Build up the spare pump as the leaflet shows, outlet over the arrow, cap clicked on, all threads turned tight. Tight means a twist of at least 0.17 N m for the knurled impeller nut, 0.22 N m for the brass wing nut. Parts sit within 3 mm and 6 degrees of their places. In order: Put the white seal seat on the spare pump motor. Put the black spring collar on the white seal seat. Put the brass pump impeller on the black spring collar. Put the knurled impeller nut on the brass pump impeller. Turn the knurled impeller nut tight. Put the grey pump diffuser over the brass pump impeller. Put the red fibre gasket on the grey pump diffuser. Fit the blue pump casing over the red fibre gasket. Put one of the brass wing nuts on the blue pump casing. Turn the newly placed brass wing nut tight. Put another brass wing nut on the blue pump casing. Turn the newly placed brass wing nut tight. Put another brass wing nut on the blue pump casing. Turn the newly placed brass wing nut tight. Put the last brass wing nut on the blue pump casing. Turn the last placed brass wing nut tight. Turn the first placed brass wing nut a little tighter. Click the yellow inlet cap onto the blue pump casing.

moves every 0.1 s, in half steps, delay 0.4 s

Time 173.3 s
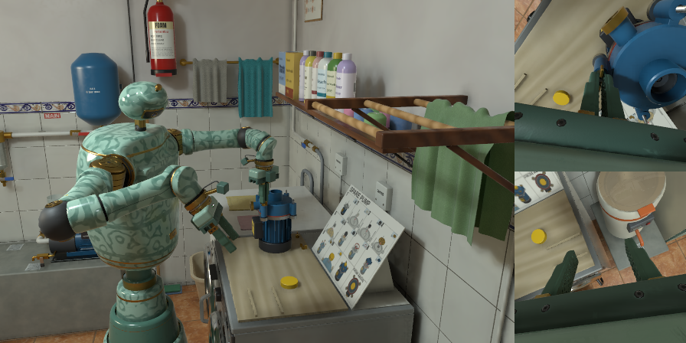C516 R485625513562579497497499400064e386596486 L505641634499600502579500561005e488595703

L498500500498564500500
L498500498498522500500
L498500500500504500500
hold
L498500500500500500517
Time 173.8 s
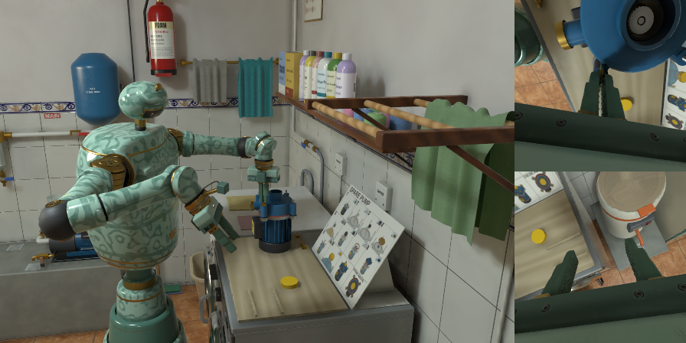C516 R485625513562579498497499400064e386596486 L505641634500600502595501468005e488604701

hold
hold
hold
L500496500
L500476504498496500500
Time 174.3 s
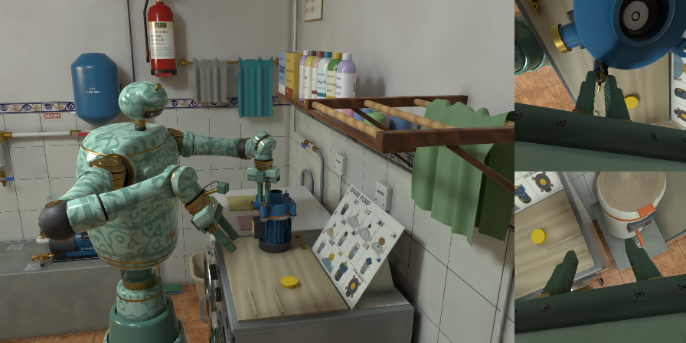C516 R485625513562579497497499400064e386596486 L505642634500600501593501464022e488606701

L501456514496488502500
L504450540494466502500
L508452569494442502500
L509460581498428500500
L509472581500422500500e470466568
L512482577502420502500
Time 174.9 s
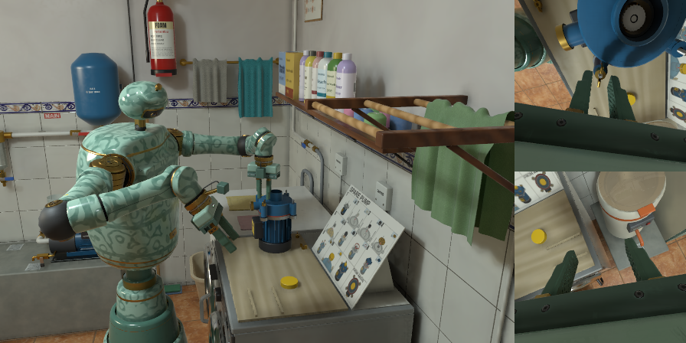C516 R485625513562579498497499400064e386596486 L505637635499600500595500468022e488602702

L514490573502420502503
L514496569502420502500
L514502565504420502500
L515508559504420504500
L517514553504420504503
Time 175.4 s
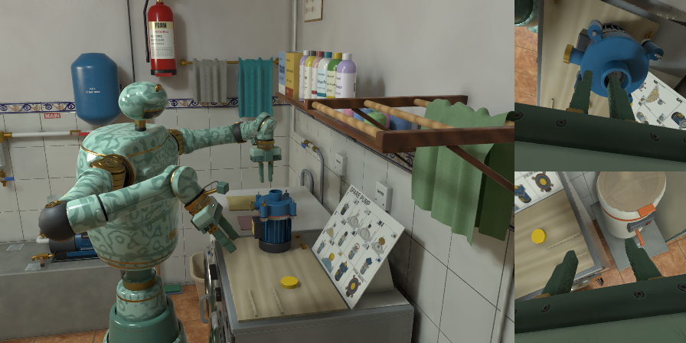C516 R485625513562579498497499400064e386597486 L508628655501600498594500533022e480592721

L517520549502420504500
L517524545502420506503
L520528539502420506500
L522534531500422506500
L525542525498422506500
